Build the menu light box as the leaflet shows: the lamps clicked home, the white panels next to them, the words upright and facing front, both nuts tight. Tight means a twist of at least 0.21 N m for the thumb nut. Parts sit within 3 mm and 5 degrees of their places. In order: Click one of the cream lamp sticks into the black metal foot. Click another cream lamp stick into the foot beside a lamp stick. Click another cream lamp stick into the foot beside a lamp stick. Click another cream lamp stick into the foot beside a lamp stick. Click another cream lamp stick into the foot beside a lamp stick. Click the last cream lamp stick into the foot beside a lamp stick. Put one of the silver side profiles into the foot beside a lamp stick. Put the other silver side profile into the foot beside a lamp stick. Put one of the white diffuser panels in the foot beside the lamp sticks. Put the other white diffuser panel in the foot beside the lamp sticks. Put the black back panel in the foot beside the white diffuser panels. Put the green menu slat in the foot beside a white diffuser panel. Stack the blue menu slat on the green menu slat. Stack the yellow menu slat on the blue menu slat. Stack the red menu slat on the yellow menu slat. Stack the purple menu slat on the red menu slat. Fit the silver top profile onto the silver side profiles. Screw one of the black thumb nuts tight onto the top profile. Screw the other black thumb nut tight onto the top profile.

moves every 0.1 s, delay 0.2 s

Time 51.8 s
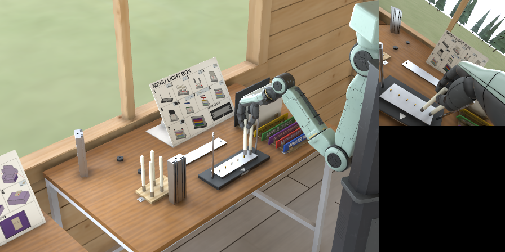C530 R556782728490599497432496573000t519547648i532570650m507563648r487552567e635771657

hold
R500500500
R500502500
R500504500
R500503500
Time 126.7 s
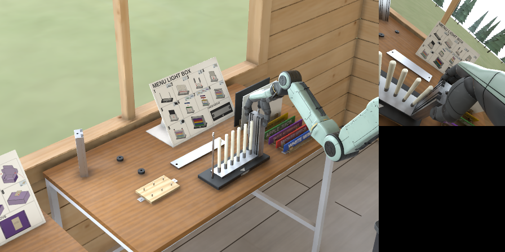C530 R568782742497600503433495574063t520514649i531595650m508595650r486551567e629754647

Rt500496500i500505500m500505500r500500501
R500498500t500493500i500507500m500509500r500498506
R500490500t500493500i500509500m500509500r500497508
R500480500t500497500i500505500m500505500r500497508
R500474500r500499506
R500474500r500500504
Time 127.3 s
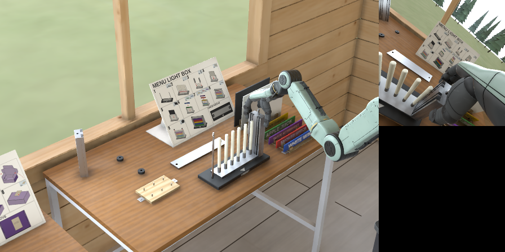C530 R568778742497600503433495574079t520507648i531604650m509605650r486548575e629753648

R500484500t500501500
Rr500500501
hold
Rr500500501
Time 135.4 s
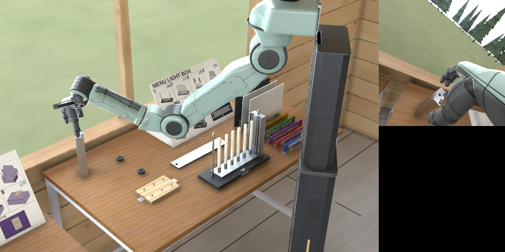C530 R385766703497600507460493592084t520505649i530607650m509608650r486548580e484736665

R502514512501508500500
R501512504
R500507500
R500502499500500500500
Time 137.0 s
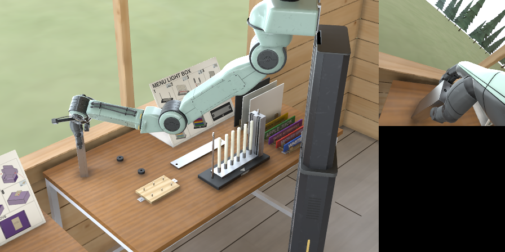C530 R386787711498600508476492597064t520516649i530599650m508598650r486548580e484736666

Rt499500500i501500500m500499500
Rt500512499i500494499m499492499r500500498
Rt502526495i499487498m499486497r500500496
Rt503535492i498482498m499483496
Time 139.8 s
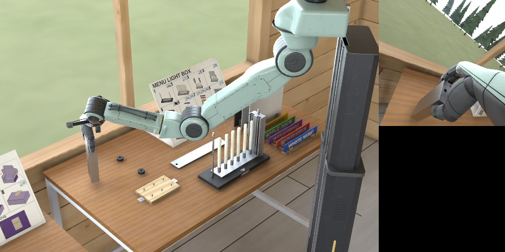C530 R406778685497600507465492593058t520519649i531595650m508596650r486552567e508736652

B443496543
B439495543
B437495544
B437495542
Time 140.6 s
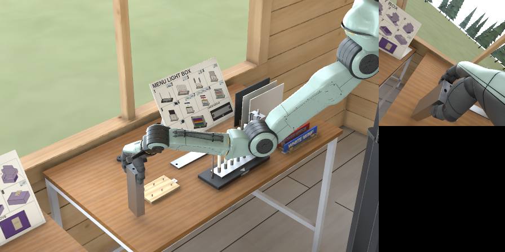C530 R457778634495600506442492581058t520519649i531595650m508596650r486552567e564736629

B439496538
B442497536
B445497533
R499500501 B448497532
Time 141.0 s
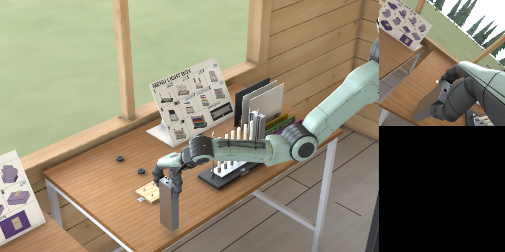C530 R487778615494600505432492573058t520519649i531595650m508596650r486552567e594736624

B452497529
B457498525
B462498520
R499500501 B467498517
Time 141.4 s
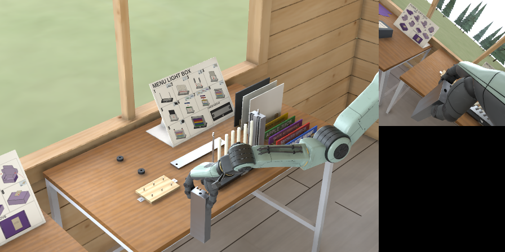C530 R513778602494600505425492565058t520519649i531595650m508596650r486552567e618736622

R498500501 B473499512
B479499507
B485499504
R499500500 B491499502
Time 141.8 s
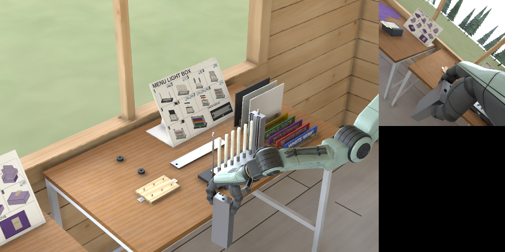C530 R529778597493600504421492561058t520519649i531595650m508596650r486552567e632736623

hold
hold
hold
hold
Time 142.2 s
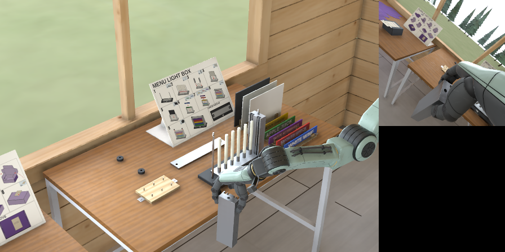C530 R530778599493600504421492561058t520519649i531595650m508596650r486552567e634736624

hold
hold
Rt504536491i498481497
hold
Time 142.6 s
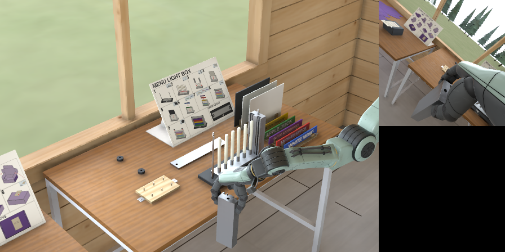C530 R530778598494600504421492561058t520519649i531595650m508596650r486552567e634736624

hold
hold
R500494508500501500500 B500500500
R499489517500502500500
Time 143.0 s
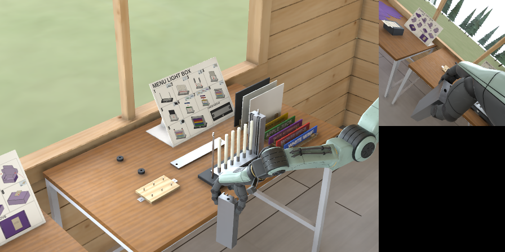C530 R530778598494600504421492560058t521519649i531595650m508596650r486552567e634736623

R498483527500503500500
R497477535500503500500
R497471540500503499500
R497467542500503499500
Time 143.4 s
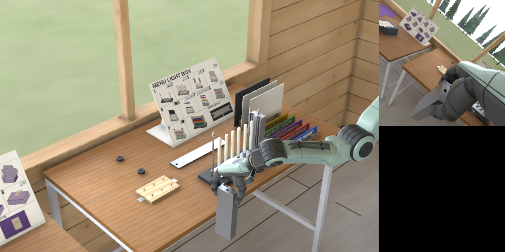C530 R529771608493600504423492563058t521519649i531595650m508596650r486552567e633738628

R497464541501503500500
R498463540501503500500
R498462539
R498462539500502499500
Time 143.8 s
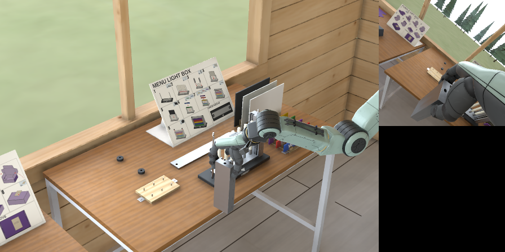C530 R527756627494600505426492567058t521519649i531595650m508596650r486552567e629737635

R498462539t501537490
R497463540
R497466542501501500500
R497468544501502500500
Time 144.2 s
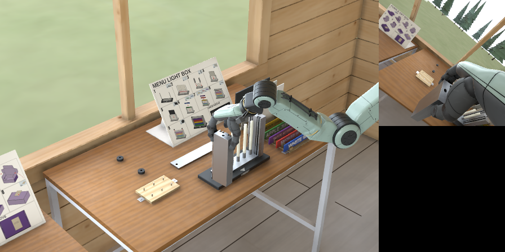C530 R526738647495600505427493568058t520519649i531595650m508596650r486552567e624733642

R497472546
R496475548500501499500
R495479549500502499500
R495482550500502500500
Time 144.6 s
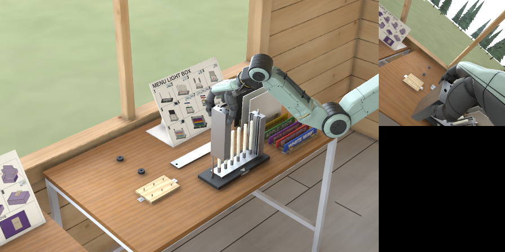C530 R525728665496600505428493569058t520519649i531595650m508596650r486552567e618728652

R495487551501502501500
R495491550501502501500
R496497542500502500500
R497501532500502500500
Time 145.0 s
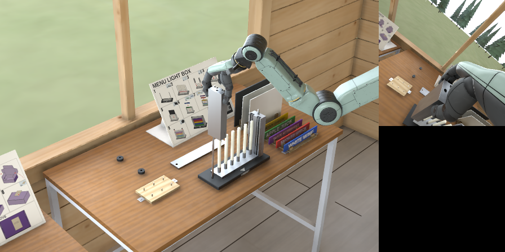C530 R522722689496600505431493572058t520519649i531595650m508596650r486552567e614723664

R498506517
R499508506
R500506500
hold
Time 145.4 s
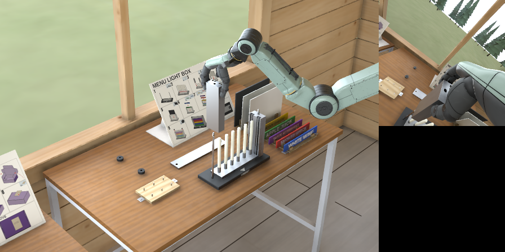C530 R521725696496600505432494573058t520519649i531595650m508596650r486552567e614723669

R501499500
hold
hold
hold
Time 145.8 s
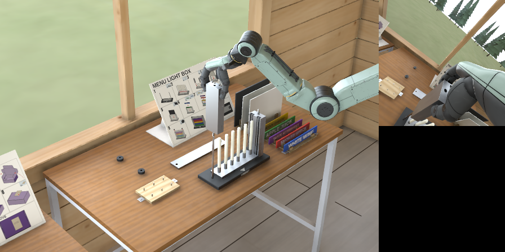C530 R521725696496600505432493573058t520519649i531595650m508596650r486552567e614724669

R500500499
R500502499
R500504499
R501504499
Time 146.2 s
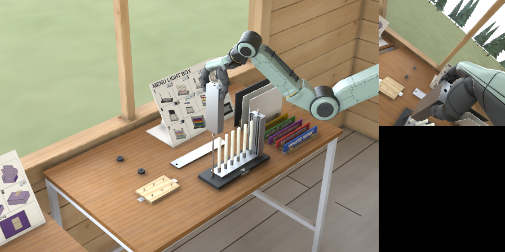C530 R521726696496600505432493573058t520519649i531595650m508596650r486552567e615724669

R501504500
R500504500
R500504500
R501504500
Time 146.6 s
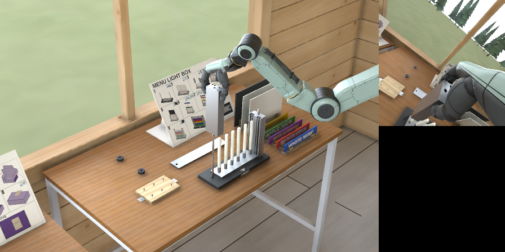C530 R521729696496600505432493573058t520519649i531595650m508596650r486552567e615725669

hold
hold
hold
hold
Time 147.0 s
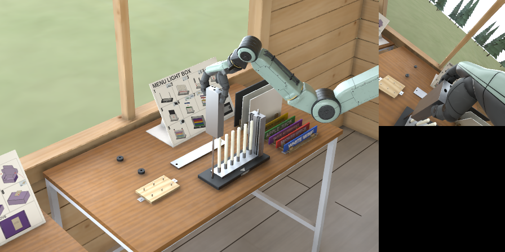C530 R521730696496600505432493573058t520519649i531595650m508596650r486552567e616726669

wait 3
R501506499
R501516499
R500527500
R500535500
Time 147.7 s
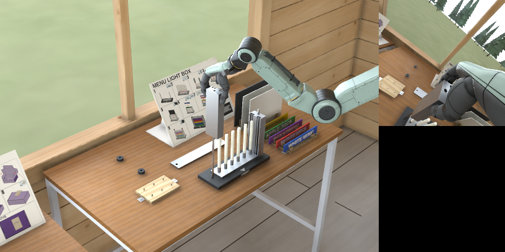C530 R521733696496600505432493573058t520519649i531595650m508596650r486552567e617728669

R501540500
R501541500
R500541500
R500541500
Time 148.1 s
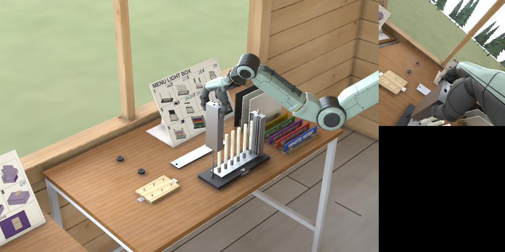C530 R521753696496600505432493573058t520519649i531595650m508596650r486552567e623736669

R501541500
R501540500
R501537500
R500532500
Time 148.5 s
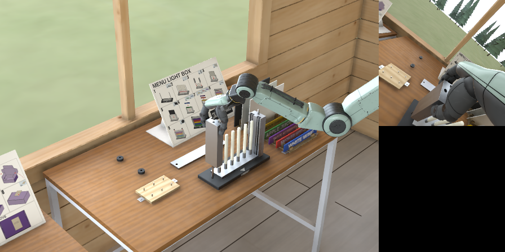C530 R521769696496600505432494573058t520519649i531595650m508596650r486552567e628741668

R501524499
R500515499
R500509500
R501506500
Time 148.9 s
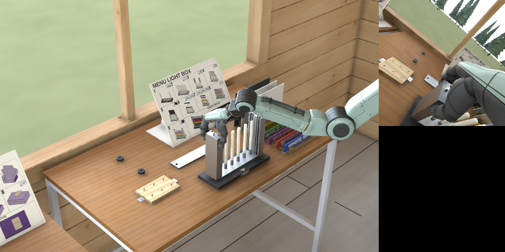C530 R521780696496600505432493573058t520519649i531595650m508596650r486552567e631744668

R501503500
hold
hold
Rt501519497i499491499m500491498
R500499500t500499500i500499500m500499500
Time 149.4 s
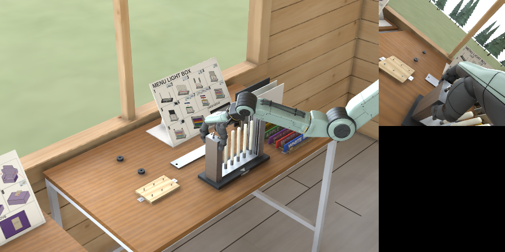C530 R521782696496600505432493573060t520518649i531596650m508596650r486552567e631744668

Ri500501500m500501500
hold
Rt500501500i500501500m500501500
Rt500500499i500501500m500501500
Rt500496500i500505500m500505500r500500501
R500498500t500490500i500509500m500508500r500498505
R500490500i500509500m500508500r500499506
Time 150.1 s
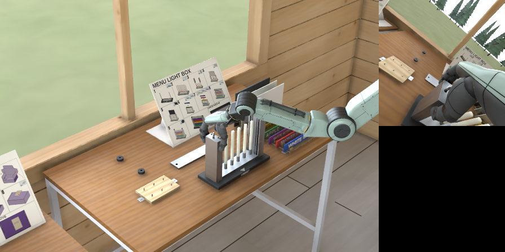C530 R521782696496600505432493573065t520515648i531599650m509599650r486552567e631744668

R500481500t500495500i500504500m500504500r500499506
R500475500t500499500i500499500m500500499r500499506
R500475500m500498500r500498505
R500484500t500501500r500498504
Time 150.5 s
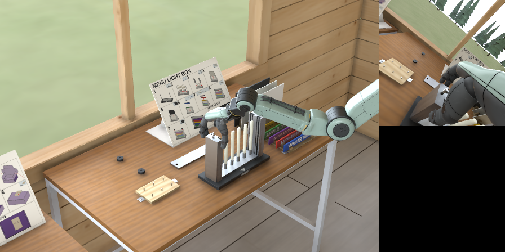C530 R521775696496600505432493573081t520507649i531606650m509606650r486550575e630743668

R500494500
hold
hold
Rr500500501
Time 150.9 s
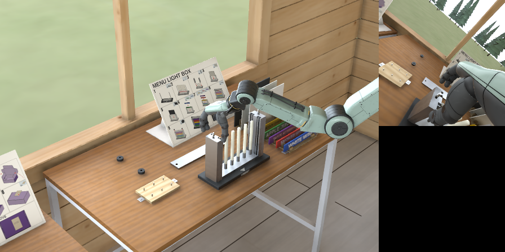C530 R521771696496600505432493573079t520507648i531605650m509605650r486548579e629742668

hold
R503498503t500504500i500497500m500496500
R507493508t500508500i500493500m500493500
R513486517t500510500i500491500m500490500
R519479527t500511500i500490500m500490500
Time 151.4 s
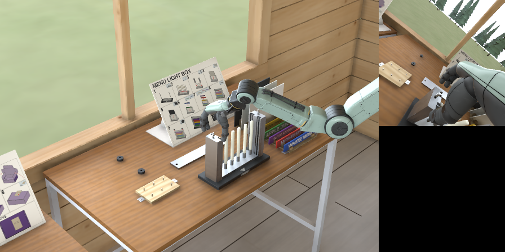C530 R522769698496600505432493573071t520511649i531602650m508601650r486548580e630743669

R524476534t500510500i500489500m500490500
R527477538t500509500i500489500m500489500
R527480542t500509500i500489500m500489500
R527483544t500509500i500490500m500494500
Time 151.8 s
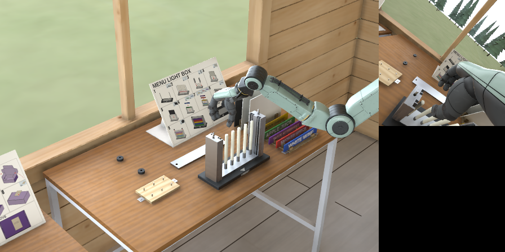C530 R534759714495600505432493573042t520525649i531586650m508585650r486548580e633745676

R528488546500499499500t499508500i500495500m500495500
R528494547t499503500i500496500m500496500
R527499547t500503500
R526503547t501505499i500495499m500496499r500500499
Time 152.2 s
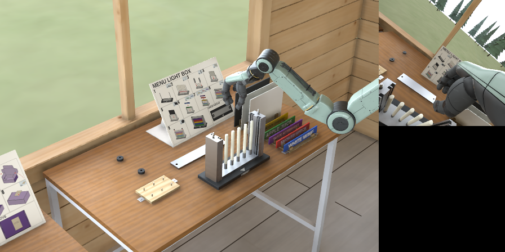C530 R546754734496600505431493572026t519533649i531578650m508578650r486548580e638747686

R526506548t500501500i500499500m500499500r501500500
R525508548t500500501i500501500
R525510547t500499500m500501500
R526511547500501501500
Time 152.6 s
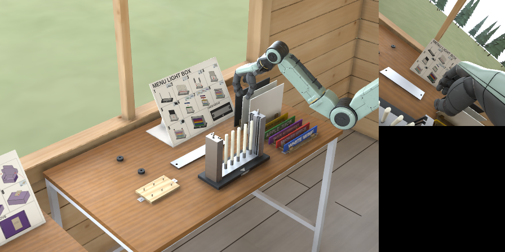C530 R557757756496600505431493572023t520535649i531577650m508577650r487548580e645748696

R526512547r499500500
R526512547
R526511546
R526511546
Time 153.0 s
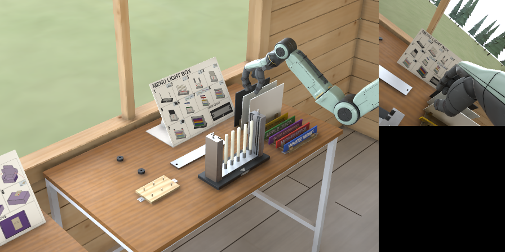C530 R567762774495600505431493572023t520535648i531577650m508577650r486548580e651749705

R526511546
R527511546
R525513542
R522515535
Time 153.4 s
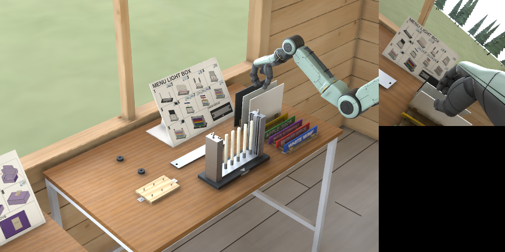C530 R578767795495600505431493573023t520535648i531577650m508577650r486548580e657747714

R516517524
R507517512
R502513503501499500500
R500506500
